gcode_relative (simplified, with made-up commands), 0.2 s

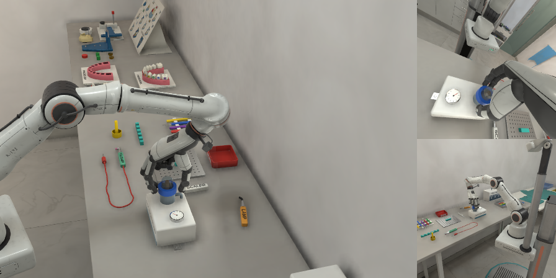R 598 -132 125, -1 -2 -100, -82 57 0, 61, tips 22 25 177, 34 108 178, 9 107 178, -14 57 93, -30 56 85. Base. Camera 40 -1182 1028, 47 71 -52, 84 -54 3

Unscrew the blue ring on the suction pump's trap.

G91 G1 X0.2 Y0.6 Z0.2 A0.1 B0.1 C-3.0 S60.8
